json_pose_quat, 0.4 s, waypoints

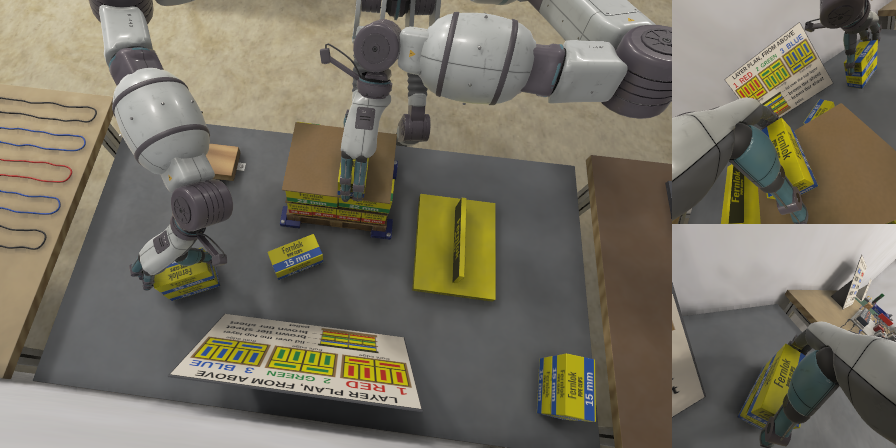R 828 -490 101, 0 -1 -100, 40 -92 1, 119, tips 21 -20 149, 30 134 152, 6 122 154. L 596 -120 217, 0 0 -100, -100 6 0, 119, tips 21 21 149, 30 -139 148, 6 -133 154. Camera 1075 -135 1037, -38 -2 -93, -6 100 1
{"right": {"position": [0.828, -0.490, 0.101], "rotation": [0.004, 0.979, 0.203, 0.001], "gripper": 0.119, "thumb": [0.021, -0.020, 0.149], "index": [0.030, 0.134, 0.152], "middle": [0.006, 0.122, 0.154]}, "left": {"position": [0.596, -0.120, 0.217], "rotation": [0.002, 0.685, -0.729, 0.000], "gripper": 0.119, "thumb": [0.021, 0.021, 0.149], "index": [0.030, -0.139, 0.148], "middle": [0.006, -0.133, 0.154]}}

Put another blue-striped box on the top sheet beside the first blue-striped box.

{"right": {"position": [0.828, -0.489, 0.099], "rotation": [0.004, 0.979, 0.203, 0.000], "gripper": 0.102, "thumb": [0.022, 0.016, 0.155], "index": [0.029, 0.111, 0.157], "middle": [0.006, 0.111, 0.155]}, "left": {"position": [0.603, -0.115, 0.253], "rotation": [0.001, 0.685, -0.728, 0.000], "thumb": [0.022, 0.025, 0.146], "index": [0.030, -0.143, 0.145], "middle": [0.006, -0.140, 0.149]}}
